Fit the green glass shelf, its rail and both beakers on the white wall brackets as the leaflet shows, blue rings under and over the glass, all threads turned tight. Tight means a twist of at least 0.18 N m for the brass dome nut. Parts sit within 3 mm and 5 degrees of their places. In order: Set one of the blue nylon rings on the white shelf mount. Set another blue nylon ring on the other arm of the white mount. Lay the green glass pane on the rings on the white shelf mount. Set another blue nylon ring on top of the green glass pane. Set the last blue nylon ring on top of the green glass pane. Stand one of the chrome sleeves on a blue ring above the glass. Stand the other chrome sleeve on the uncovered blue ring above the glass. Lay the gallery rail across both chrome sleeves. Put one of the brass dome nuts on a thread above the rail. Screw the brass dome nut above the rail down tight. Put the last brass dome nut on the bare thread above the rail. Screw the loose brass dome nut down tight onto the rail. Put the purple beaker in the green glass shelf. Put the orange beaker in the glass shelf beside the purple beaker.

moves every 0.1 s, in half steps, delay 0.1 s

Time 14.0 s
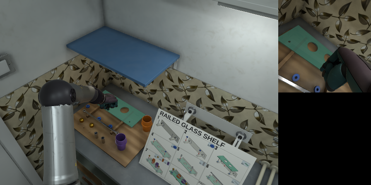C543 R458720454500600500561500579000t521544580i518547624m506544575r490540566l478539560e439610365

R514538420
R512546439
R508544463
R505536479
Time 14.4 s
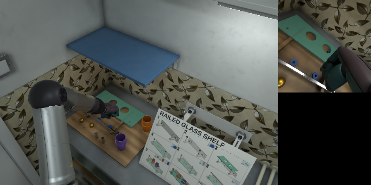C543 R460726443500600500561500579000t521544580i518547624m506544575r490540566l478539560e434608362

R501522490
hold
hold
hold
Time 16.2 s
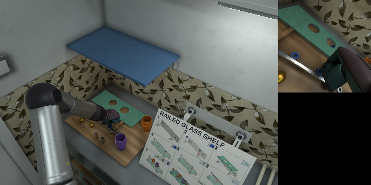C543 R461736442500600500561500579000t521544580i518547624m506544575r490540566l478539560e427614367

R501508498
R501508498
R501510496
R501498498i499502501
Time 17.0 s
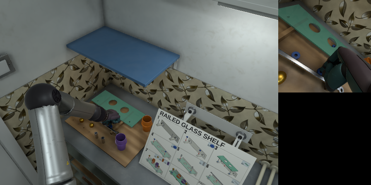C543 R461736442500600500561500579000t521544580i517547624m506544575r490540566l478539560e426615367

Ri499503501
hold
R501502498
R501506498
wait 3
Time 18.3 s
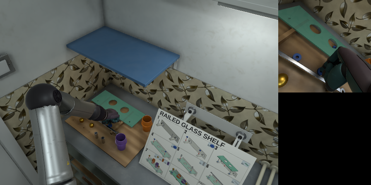C543 R460737444500600500562500579000t521544580i517547624m506544575r490540566l478539560e427616368

R480504527
R485504518i499505502
R490502509
R495500503i499506502
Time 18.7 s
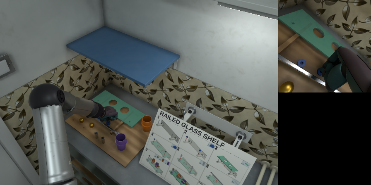C543 R457736448500600500561500579000t521544580i517547624m506544575r490540566l478539560e428617369

R498496499i499505501
R499492497i499504501
R499486496i499504501
R499480496i499507502
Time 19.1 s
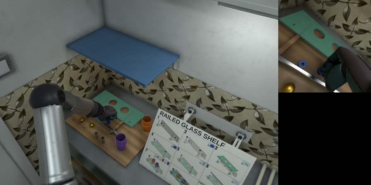C543 R456736449500600500561500579000t521544580i517551625m506544575r490540566l478539560e428617369

R501470498i500498500
R501464498
R501462498
R499466497i501497499
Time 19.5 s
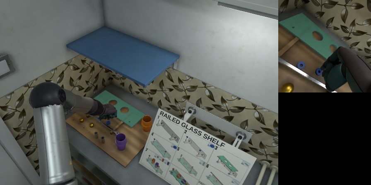C543 R456732449500600500561500579000t521544580i517550625m506544575r490540566l478539560e430614367

R499476497
hold
Ri500499500
hold
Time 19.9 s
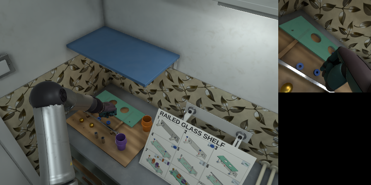C543 R456729449500600500561500579000t521544580i518548625m506544575r490540566l478539560e432612366

hold
Rt500500502i499503501
Rt500498518i498517504
Rt497481538i497538503
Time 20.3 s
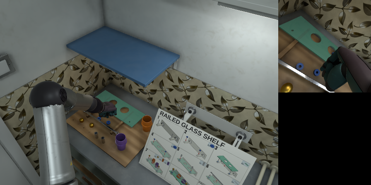C543 R456729449500600500561500579000t521545582i517550625m506544575r490540566l478539560e432612365

Rt495458541i498546500
Rt495448524i500541495l501500500
Rt498463506
Rt499482498
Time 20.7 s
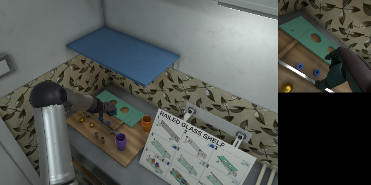C543 R456729449500600500561500579056t515500626i515597626m506544575r490540566l478539560e432612365

Rt500493498i500506498
hold
hold
hold
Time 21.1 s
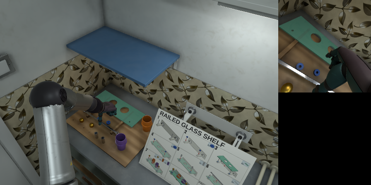C543 R456729449500600500561500579070t515488623i515603625m506544575r490540566l478539560e432612365

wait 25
R501498496500494500500t500514502i500492501
R501500496500490500500t500516500i500488501
R501500496500482500500t500515497i500490500
R501502498500474500500t500511490
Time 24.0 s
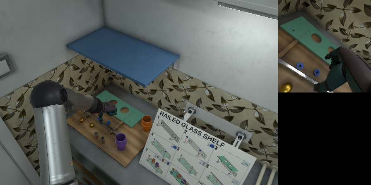C543 R456729449500600500559500581051t515502624i515592627m506544575r490540566l478539560e432612365

R503502499502464501500t501512484i500493489
R503504499502458501500t501511486i500490483
R503504499502452501500t501512492i501490484
R501504498500450500500t500509497i501491491
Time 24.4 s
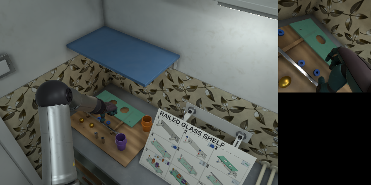C543 R457729449500600500543500590030t517517608i515580613m506544575r490540566l478539560e436611365

R503504497500448500500t500505499i501491497
R503504497500450500500i501495499
R503502499500450500500i500497500
R501502498502450501500
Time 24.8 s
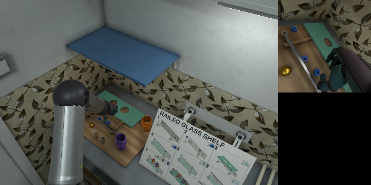C543 R457731449500600499518501598019t517523606i517571607m506544575r490540566l478539560e449610365

R500500500502448501500
R503500499501448503500t500501499i500497499m500500499l500501499
R502498501501448503500t500499500i500499500
R504496501501450503500t500502499i500497499
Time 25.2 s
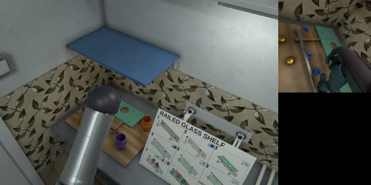C543 R456732449501600499490501600017t517524606i517569607m506544574r490540566l478539559e472614363

R504494501502450501500t500500501i500501501l501500500
R504494501502450501500
R503496499502448501500
R504500499501450503500i500501500e595622475
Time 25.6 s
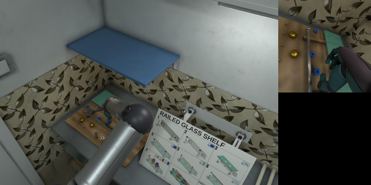C543 R457732449501600499465501594017t517524607i517570608m506544574r490540566l479539559e497628358

R503508499501454503500
R503514499501462503500
R501520498502474501500
R501524498
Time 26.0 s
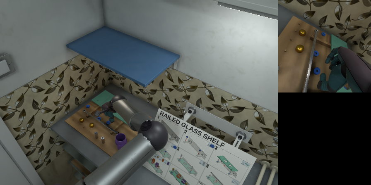C543 R457733449500600500444500583018t517524607i517570608m506544574r490540566l479539559e509645355

R499520497
R501512498500498500500
hold
hold
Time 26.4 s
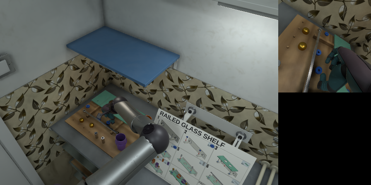C543 R457736450500600500440500580018t517524607i517570608m506544574r490540566l479539559e510650355

hold
R499498496
R498500493
R497504491
R497508491
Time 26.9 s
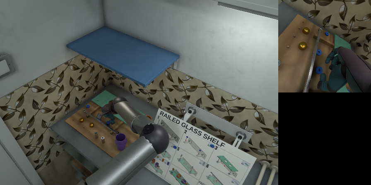C543 R457736449500600500440500580018t517524607i517570608m506544574r490540566l479539559e510650355

R496510492
R497510495
R497512495
R499512496
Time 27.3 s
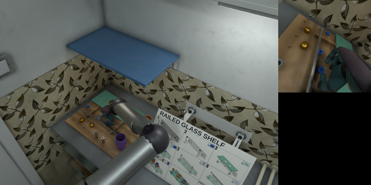C543 R457738449500600500440500580018t517524607i517570608m506544574r490540566l479539559e510650355

R499512496
R501512498
R501512498
R501512498
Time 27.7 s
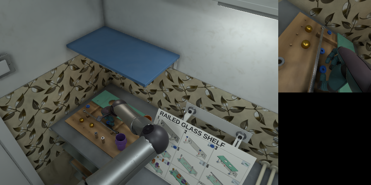C543 R457740448500600500440500580018t517524607i517570608m506544574r490540566l479539559e510651355

R501510498
R499508497
R499508497
R499508497
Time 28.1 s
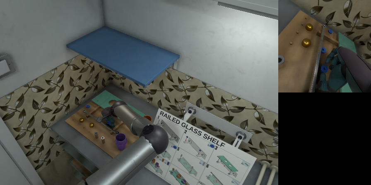C543 R457742448500600500440500580018t517524607i517570608m506544574r490540566l479539559e510652356

R501508498
R501508498
R501510496
R501498498
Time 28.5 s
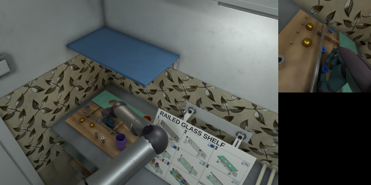C543 R457743449500600500440500580018t517524606i517570607m506544574r490540566l479539559e510653356

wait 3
R501498496
hold
Rt501505500i500495501
hold
hold
Ri500495500
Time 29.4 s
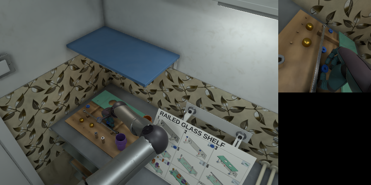C543 R457743449500600500440500580013t517527607i517566608m506543574r490540566l479539559e510653356

Rt500501500i501495500
Rt500499500i500499500
Rt500500499i500499499
Rt500503498i500497498m500500497r500500497l500500497
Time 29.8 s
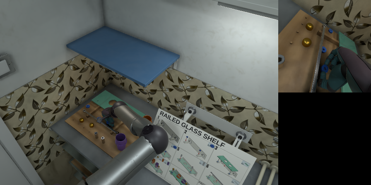C543 R457743449500600500440500580010t517528607i518563608m506543574r490540566l479539559e510653356

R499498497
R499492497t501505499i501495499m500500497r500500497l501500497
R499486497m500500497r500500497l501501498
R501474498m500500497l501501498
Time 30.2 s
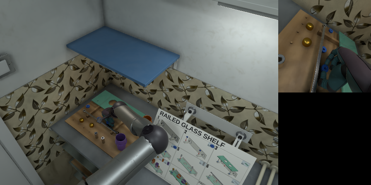C543 R457743448500600500440500580009t517529606i518563607m506543571r490540563l479539556e510653356

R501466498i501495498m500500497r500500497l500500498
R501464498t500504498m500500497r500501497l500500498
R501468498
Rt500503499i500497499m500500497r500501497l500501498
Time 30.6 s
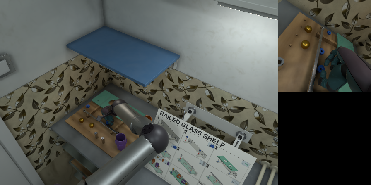C543 R457739449500600500440500580004t518532606i519559606m506544567r490540560l479540554e510650355

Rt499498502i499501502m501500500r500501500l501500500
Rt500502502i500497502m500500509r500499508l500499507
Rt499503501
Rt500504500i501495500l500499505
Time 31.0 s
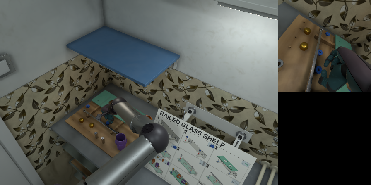C543 R457736449500600500440500580002t518533606i518558608m507543567r490541560l479540554e510649355

Rt500504500i501495500
R501496498t500495500i499508500
R501486498500496500500t499487501i497517499
R503476499500492500500
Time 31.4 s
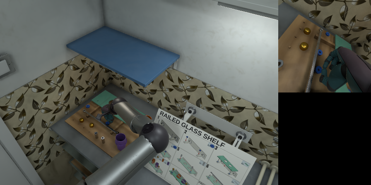C543 R457736449500600500440500580000t518537607i519554608m506544574r490540566l479539559e510649355

R498480493500486500500t500492501i499509500
R495490490500482500500t500497499
R493506489500484500500t500499499
R494516492
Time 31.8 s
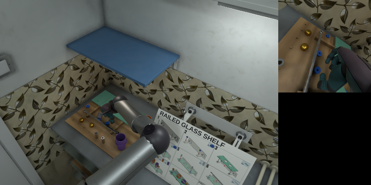C543 R457734448500600500436500577018t517524607i517570608m506544574r490540566l479539559e511650354

R497516495
hold
hold
hold
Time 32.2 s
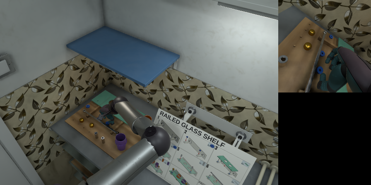C543 R456736447500600500432500574018t517524607i517570608m506544574r490540566l479539559e512653354

hold
hold
R499502497
R499506497
R499510497
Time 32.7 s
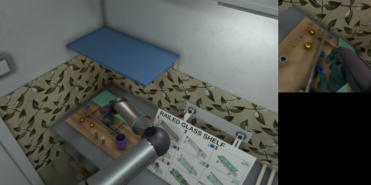C543 R456737447500600500432500574018t517524607i517570608m506544574r490540566l479539559e512653354

R501512496
R501512496
R501512496
R501512498
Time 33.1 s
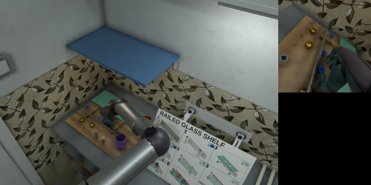C543 R456739447500600500432500574018t517524607i517570608m506544574r490540566l479539559e512654355

R499512497
R499512497
R499512497
R501512498
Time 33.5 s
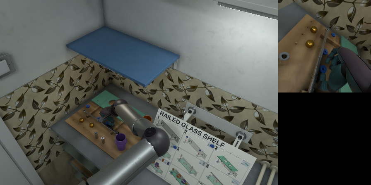C543 R456741447500600500432500574018t517524607i517570608m506544574r490540566l479539559e511655355

R501510498
R501508498
R501508498
R501508498
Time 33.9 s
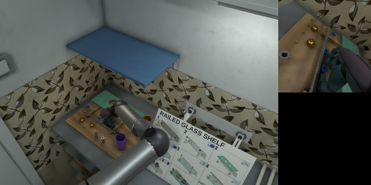C543 R456743447500600500432500574018t517524607i517570608m506544574r490540566l479539559e511656356

R501508496
R501498498
R501498496
Ri499501501
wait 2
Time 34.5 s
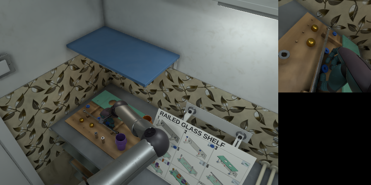C543 R456743448500600500432500574018t517524606i517570607m506544574r490540566l479539559e511656356

hold
Rt500501500i500499501
Rt501505500i501495501
Ri501495500
Ri500495500
Rt500502500i500495500
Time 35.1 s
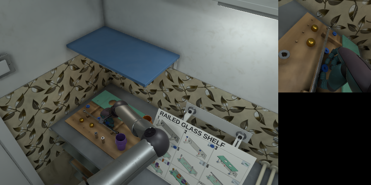C543 R456743448500600500432500574012t518528606i518566608m506544574r490540566l479539559e511656356

hold
Rt499498499i500499499
Rt500501498i501498498m500500498r500501498l500500499
Rt500503498i500497498m500500497r500500497l501500497
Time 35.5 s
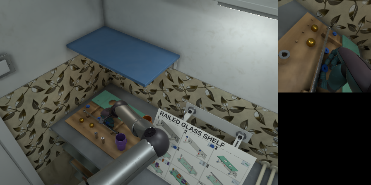C543 R456743447500600500432500574011t517527606i518564607m506544574r490540566l479539559e511656356

R499494497m500500497r500500497
R499490497t500504499i500496499m500500497r500500497l501501497
R499480497i501495499m500500497r500500497l501501497
R501470498m500500497r500500497
